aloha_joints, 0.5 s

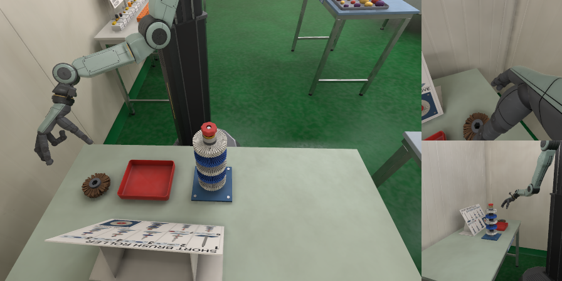R joints 94 24 62 35 -54 -9, 177 -656 209, 50 2 -87, 4 -100 0, 115, tips 19 -13 148, 31 125 149, 8 126 150, -13 48 80. Torso joints 817. Base. Camera 867 -500 783, -55 36 -75, 58 81 -4
[1.643, 0.424, 1.087, 0.611, -0.935, -0.153, 1.00, 0.019, -0.013, 0.148, 0.031, 0.125, 0.149, 0.008, 0.126, 0.150, -0.013, 0.048, 0.080, 0.817, 0.000, 0.000, 0.000]

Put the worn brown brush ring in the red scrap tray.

[1.641, 0.422, 1.086, 0.612, -0.933, -0.154, 1.00, 0.019, -0.013, 0.148, 0.031, 0.125, 0.149, 0.008, 0.125, 0.150, -0.013, 0.048, 0.079, 0.766, 0.000, 0.000, 0.000]
